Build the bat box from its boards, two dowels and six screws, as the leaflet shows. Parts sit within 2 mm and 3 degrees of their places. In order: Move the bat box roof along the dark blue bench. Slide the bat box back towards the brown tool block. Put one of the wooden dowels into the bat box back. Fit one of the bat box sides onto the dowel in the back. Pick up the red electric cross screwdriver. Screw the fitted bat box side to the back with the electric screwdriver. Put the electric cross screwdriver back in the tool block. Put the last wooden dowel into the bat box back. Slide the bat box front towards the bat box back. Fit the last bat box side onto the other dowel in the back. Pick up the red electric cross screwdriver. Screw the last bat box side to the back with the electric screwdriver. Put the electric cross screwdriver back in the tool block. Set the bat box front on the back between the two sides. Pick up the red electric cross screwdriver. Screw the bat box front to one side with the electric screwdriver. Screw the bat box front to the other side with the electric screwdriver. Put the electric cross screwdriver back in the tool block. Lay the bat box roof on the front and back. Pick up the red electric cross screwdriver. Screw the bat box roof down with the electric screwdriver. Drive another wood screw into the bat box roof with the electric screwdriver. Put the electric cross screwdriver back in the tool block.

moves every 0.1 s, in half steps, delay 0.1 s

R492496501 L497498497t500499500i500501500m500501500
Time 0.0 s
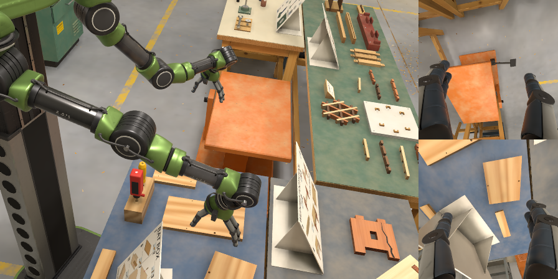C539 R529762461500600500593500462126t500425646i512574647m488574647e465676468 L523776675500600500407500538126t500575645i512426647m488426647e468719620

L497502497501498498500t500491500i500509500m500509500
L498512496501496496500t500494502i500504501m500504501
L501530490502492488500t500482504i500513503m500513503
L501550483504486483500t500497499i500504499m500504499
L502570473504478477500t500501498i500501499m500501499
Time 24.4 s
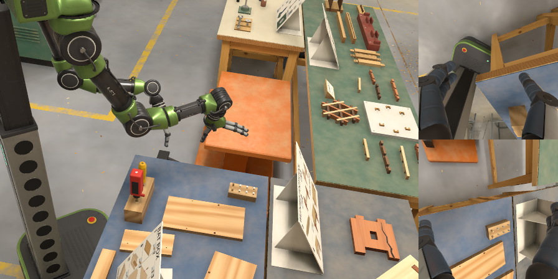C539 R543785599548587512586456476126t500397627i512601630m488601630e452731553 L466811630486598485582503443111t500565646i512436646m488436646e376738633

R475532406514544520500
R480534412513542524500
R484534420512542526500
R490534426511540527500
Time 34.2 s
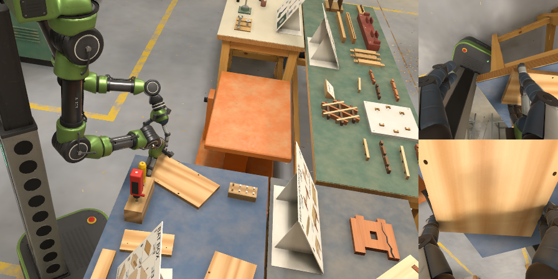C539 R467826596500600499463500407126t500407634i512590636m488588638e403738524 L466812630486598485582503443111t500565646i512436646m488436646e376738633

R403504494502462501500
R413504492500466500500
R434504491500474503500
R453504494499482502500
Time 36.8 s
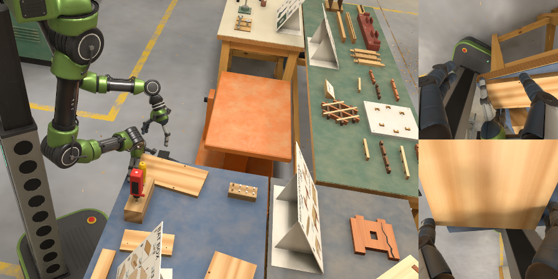C539 R450827594500600500486500401126t500403631i512598632m488598631e399736515 L466812630486598485582503443111t500565646i512436646m488436646e376738633

R497464500
R500450500
R498450499
R498458499
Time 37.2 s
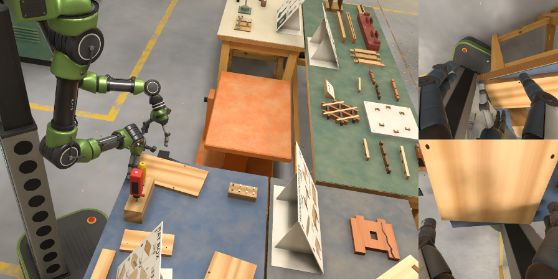C539 R450821595500600500487500401126t500403631i512598632m488598631e397735513 L466812630486598485582503443111t500565646i512436646m488436646e376738633

R498474499
hold
hold
hold
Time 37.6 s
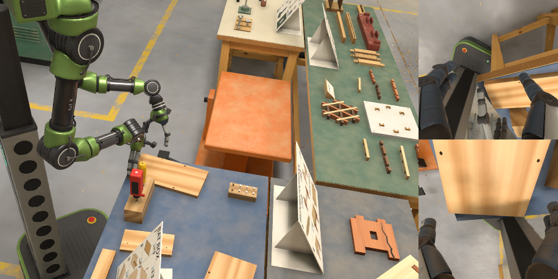C539 R450817594500600500487500401126t500403631i512598632m488598631e397735513 L466812630486598485582503443111t500565646i512436646m488436646e376738633

hold
hold
hold
R497500500
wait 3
R508496496500502500500t500509507i500491506m500491506
R522490493503502500500t500512509i500488508m500487508
R547480485504504501500i500489508m500488508
R573472478506504502500t500510507i500491506m500490507
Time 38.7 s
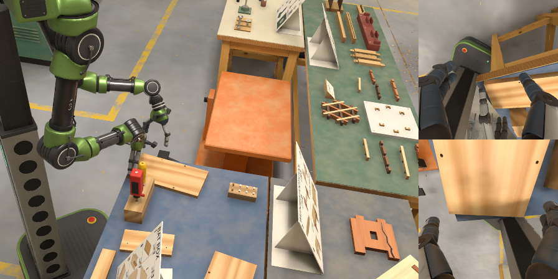C539 R452816594500600500486500401126t500412638i512589638m488589637e396735514 L466812630486598485582503443111t500565646i512436646m488436646e376738633

R601472470506504502500t500514507i500486508m500488508
R622474464505502504500t500515505i500485506m500487506
R635482462503498505500t500514503i500486504m500486504
R640488459502496507500t500512501i500490502m500488502
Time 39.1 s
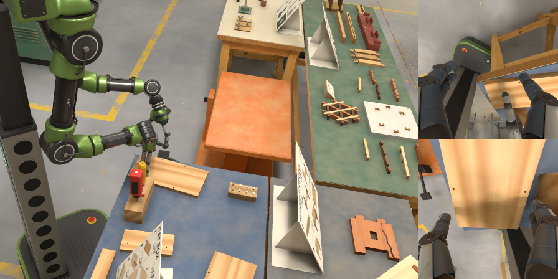C539 R469812590498600504484503401126t500428645i512574646m488575646e398738526 L466812630486598485582503443111t500565646i512436646m488436646e376738633

R641494457500496506500t500512500i500487500m500487500
R641496454500496506500t500511500i500488500m500488500
R639498453499498504500t500511500i500489500m500489500
R639498450497498503500t500511500i500488500m500488500
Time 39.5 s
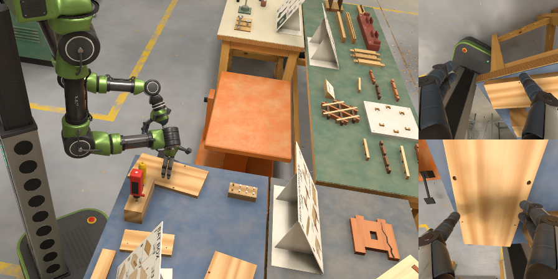C539 R492811583494600505486504401098t500443646i512558647m488558647e415740536 L466812630486598485582503443111t500565646i512436646m488436646e376738633

R636500450t500511500i500488500m500488500
R635502452496500502500t500511500i500488500m500488500
R626508457497500503500t500505500i500494500m500494500
R611510465t500509499i500493500m500493500
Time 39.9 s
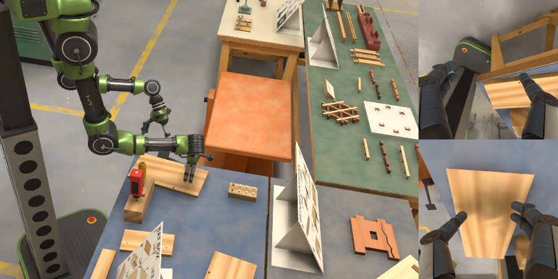C539 R514812575492600504486502401071t500456646i512545647m488544647e436738540 L466812630486598485582503443111t500565646i512436646m488436646e376738633

R583510476497498503500t500503500i500497500m500497500
R557506485t500501500i500499500m500499500
R529502493499500502500t500514498i500488499m500488499
R513500498t500501500i500497500m500497500
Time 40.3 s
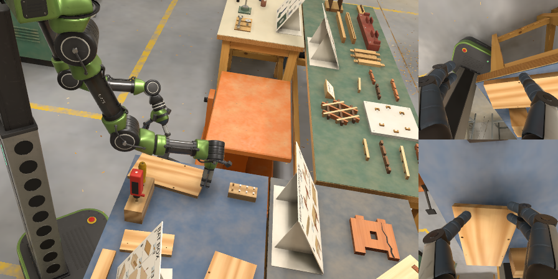C539 R528814572490599503487501401063t500460646i512541647m488541647e450734541 L466812630486598485582503443111t500565646i512436646m488436646e376738633

hold
hold
hold
hold
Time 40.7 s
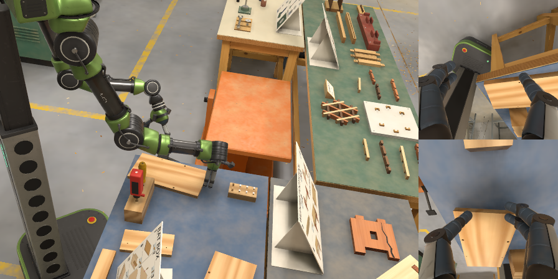C539 R529814571489599503487501401059t500461646i512538647m488537647e450733541 L466812630486598485582503443111t500565646i512436646m488436646e376738633

hold
R497506500
R497514500
R499528502
R499538502
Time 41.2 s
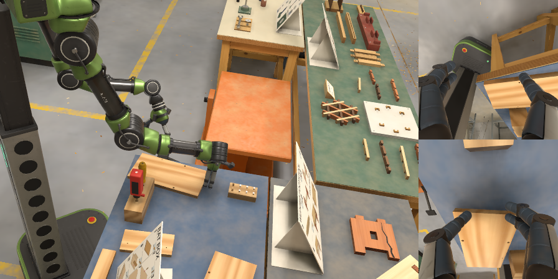C539 R529815571489599503487501401059t500461646i512538647m488537647e451733541 L466812630486598485582503443111t500565646i512436646m488436646e376738633

R499540502
R493536502
R486524504501498498500
R481514507
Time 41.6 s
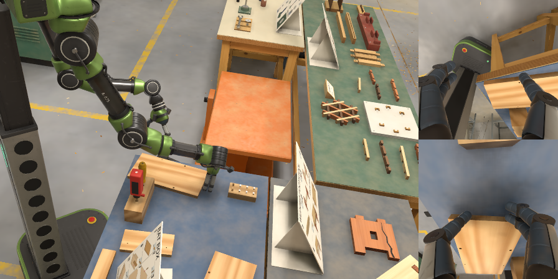C539 R529822572489599503487501401059t500461646i512538647m488537647e454732542 L466812630486598485582503443111t500565646i512436646m488436646e376738633

R473504511
R465502517500498500500
R456502521500496500500
R452502525500494500500
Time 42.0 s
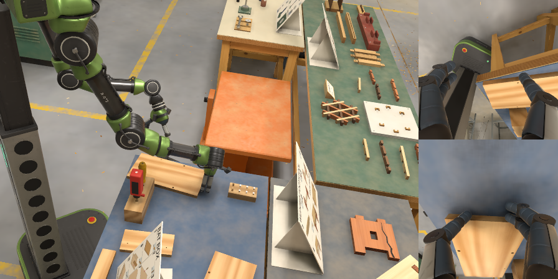C539 R525823573490599503488502401059t500461646i512538646m488538647e449734542 L466812630486598485582503443111t500565646i512436646m488436646e376738633

R448500527500492500500
R447500528t500499500
R445500527502492501500
R447502526
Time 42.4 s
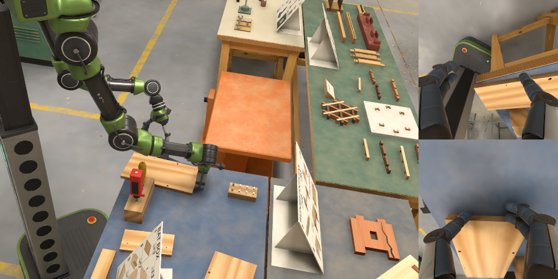C539 R518823578491600502491501400060t500461646i512538646m488538647e442736542 L466812630486598485582503443111t500565646i512436646m488436646e376738633

R448502524502494501500
R448500524500494500500m500501500
R449500523500494500500
R452500522500494500500
